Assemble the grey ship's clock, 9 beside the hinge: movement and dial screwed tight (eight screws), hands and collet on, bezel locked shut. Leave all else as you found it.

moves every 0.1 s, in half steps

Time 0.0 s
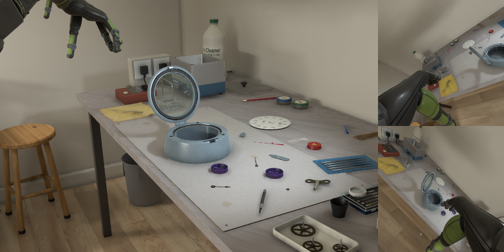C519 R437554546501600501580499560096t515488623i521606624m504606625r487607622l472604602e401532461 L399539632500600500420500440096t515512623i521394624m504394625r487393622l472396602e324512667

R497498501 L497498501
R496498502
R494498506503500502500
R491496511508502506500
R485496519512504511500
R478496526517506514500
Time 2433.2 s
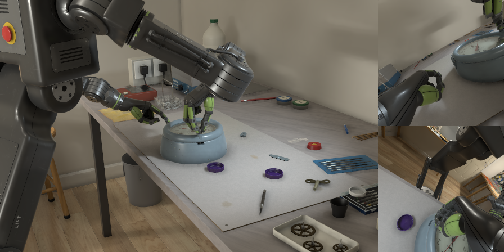C519 R504616566500600500405500468000t516541624i525556626m506553624r490543556l478542551e520566505 L463636621537593491412531463000t533422594i529390622m505460564r490462559l478463554e352574627

hold
hold
R499498494498492499500e506488509
R499498497498482499500e511478517
R499498497500478500500t501535480i494476488m500491495e511478519
R501498496500480500500e511480517
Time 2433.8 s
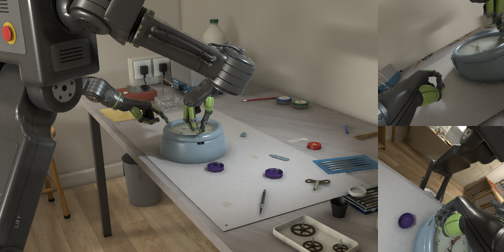C519 R504616566500600500409500459000t517541624i524556626m506553624r490543556l478542551e521563507 L463636621537593491412531463000t533422594i529390622m505460564r490462559l478463554e352574627

R501498496501488498500
hold
hold
R499498497500492500500m499492496
R499498497500484500500e502490516
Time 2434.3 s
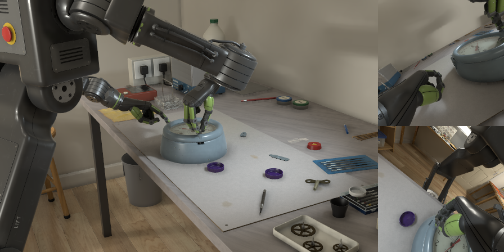C519 R504616566500600500412500452000t516541624i523557626m507552624r490543556l478542551e522561509 L463636621537593491412531463000t533422594i529390622m505460564r490462559l478463554e352574627

R499498497498482499500
R499498497498484499500e503488517
R501498496500490500500
hold
R501498496501498498500
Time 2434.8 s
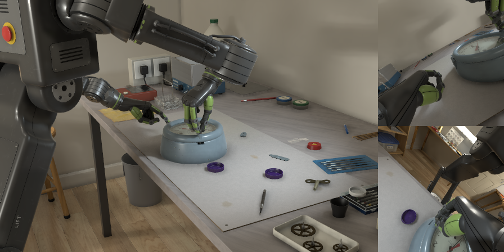C519 R504616566499600500418499443000t517541624i522557626m506552624r490543556l478542551e523559511 L463636621537593491412531463000t533422594i529390622m505460564r490462559l478463554e352574627

hold
Rt500535480m499494497
hold
R499498497500494500500
R499498497500488500500e502490511
R501498496501490498500
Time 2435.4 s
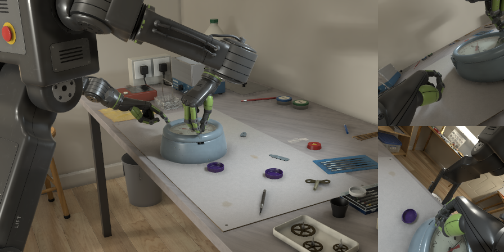C519 R504616566500600500420500440000t517541624i522557626m506552624r490543556l478542551e523558512 L463636621537593491412531463000t533422594i529390622m505460564r490462559l478463554e352574627

Rt499535480i496474487
hold
hold
R499498497500500500500
Rt498535480
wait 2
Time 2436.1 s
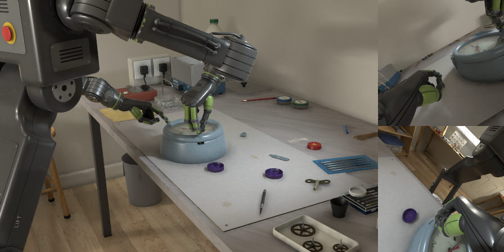C519 R504616566499600500421500439000t517541624i523557626m506552624r490543556l478542551e523557512 L463636621537593491412531463000t533422594i529390622m505460564r490462559l478463554e352574627

R499498497501508498500t497522490i498483494m500497499
R501498496499520497500t499504499i500497499m500499500
R501498496498526499500t500498500i499502500m500502500
R501498496500524500500t500497500i500504500m500504500
R499498497500516500500t500493500i500508500m500508500r500499501l500499501
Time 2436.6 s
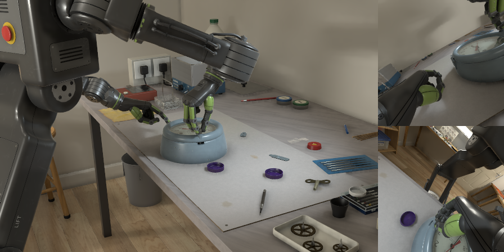C519 R504616566500600499412500453004t517538624i523560626m506555624r490543556l478542551e524557509 L463636621537593491412531463000t533422594i529390622m505460564r490462559l478463554e352574627

R498498499t499487500i500509499m500513500r500497503l500500503
Rt499490500i500506499m500510501r500498506l500499504
Ri500502500l501497504
Rt499499500r500500503l501498504
Ri500499500r500500502l501499504
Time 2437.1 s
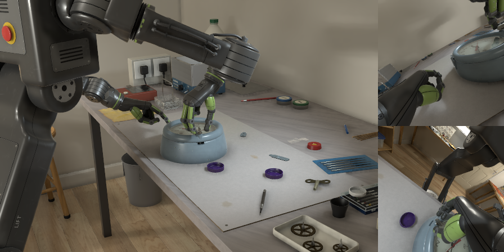C519 R504616566500600499411500455025t516527624i523568626m506567625r490540562l478539556e524557508 L463636621537593491412531463000t533422594i529390622m505460564r490462559l478463554e353574627

R498492499501506498500r500500502l500500502
R498480499501516498500r500500502l500500502
R499470497500526500500r500500502
R499468497500532500500r500500502
R501474496500534500500
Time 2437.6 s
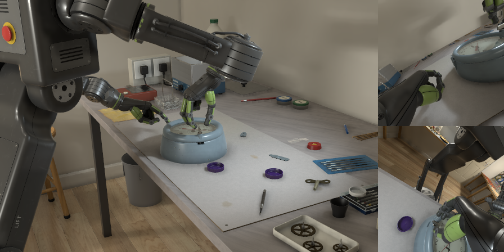C519 R504611566500600500404500471025t515527624i523567626m506567625r490540565l478539559e525555504 L463636621537593491412531463000t533422594i529390622m505460564r490462559l478463554e353574627

R503478492502534501500
R502482489500534500500
R502484489500536500500
R502484489500536500500
R505486489500534500500
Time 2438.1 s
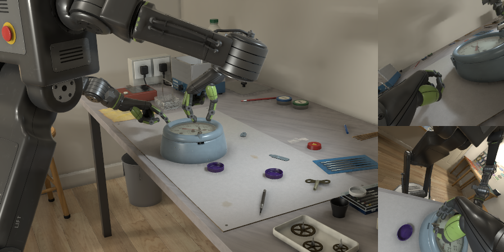C519 R505607564500600500400500504025t515527624i523567626m506567625r490540566l478539560e526552493 L463636621537593491412531463000t533422594i529390622m505460564r490462559l478463554e353574627

R503486488500534500500
R502484489500536500500
R502484489500536500500
R502486489500534500500
R503488492501526498500
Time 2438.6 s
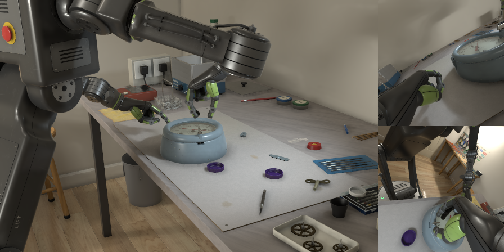C519 R507603561500600500407500536025t515527624i523567626m506567625r490540566l478539560e526548482 L463636621537593491412531463000t533422594i529390622m505460564r490462559l478463554e353574627

hold
R498496499500502500500
hold
hold
hold
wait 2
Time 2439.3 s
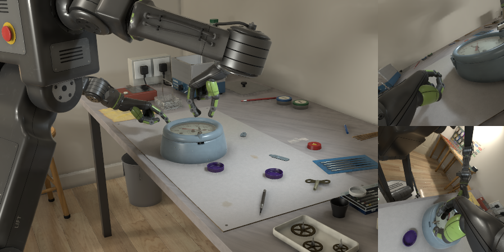C519 R507602560500600500409500541025t515527624i523567626m506567625r490540566l478539560e526547480 L463636621537593491412531463000t533422594i529390622m505460564r490462559l478463554e353574627

R497498501500504500500 L498496499
R498496499500508500500 L497492501
R498492496500512500500 L497486501
R497490493500516500500 L497482501
R497490491500522500500 L497480501
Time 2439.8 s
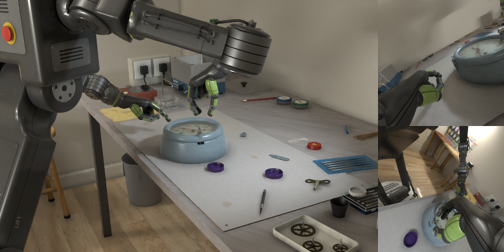C519 R507601560500600500414500551025t515527624i523567626m506567625r490540566l478539560e526546477 L463633621537593491412531463000t533422594i529390622m505460564r490462559l478463554e352573628

R497488486500528500500 L496476502
R498488477501530498500 L495474504
R498488470501532498500 L493472507
R498490460500536500500 L493472510
R497490450500538500500 L492470512
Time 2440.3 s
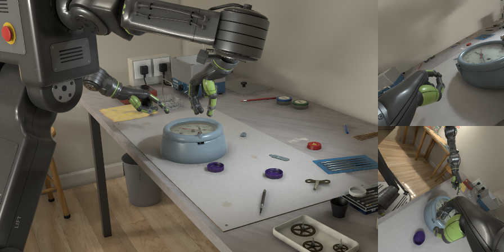C519 R507599552500600500434500575025t515527624i523567626m506567625r490540566l478539560e523537465 L462626623537593491412531463000t533422594i529390622m505460564r490462559l478463554e351569631

R498492438500536500500 L491474513
R498494431500536500500 L491474518
R497496426500536500500 L488476518
R497496421500534500500 L488478518
R497498421500530500500 L487482520
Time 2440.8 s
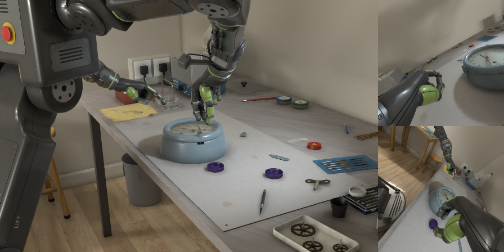C519 R507598532500600500462500593025t515527624i523567626m506567625r490540566l478539560e512513448 L460620628537593491412531464000t533422594i529390622m505460564r490462559l478463554e348563634

R498500424500528500500e448432463 L489482519
R498500431500524500500e450452467 L491486518
R498500438500520500500e454466472 L490488515
R498500456500514500500e466478479 L492492512
R499500473498508499500e479490488 L496494507
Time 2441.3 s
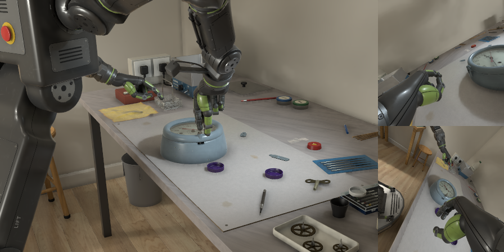C519 R507599516500600501480499598025t515527624i523567626m506567625r490540566l478539560e499501440 L458617632537593491412531464000t533422594i529390622m505460564r490462559l478463554e346558635

R497500486e490496493
Re497498498 L497498501
hold
hold
hold
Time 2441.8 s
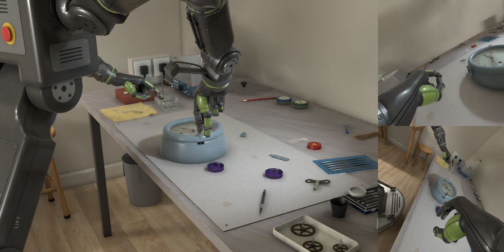C519 R507599515500600500481500598025t515527624i523567626m506567625r490540566l478539560e498500439 L458617632537593491412531464000t533422594i529390622m505460564r490462559l478463554e346558636

hold
hold
hold
hold
hold
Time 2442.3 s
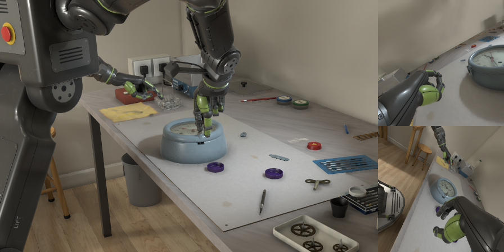C519 R507599515500600500481500598025t515527624i523567626m506567625r490540566l478539560e498500439 L458617632537593491412531464000t533422594i529390622m505460564r490462559l478463554e346558636

done
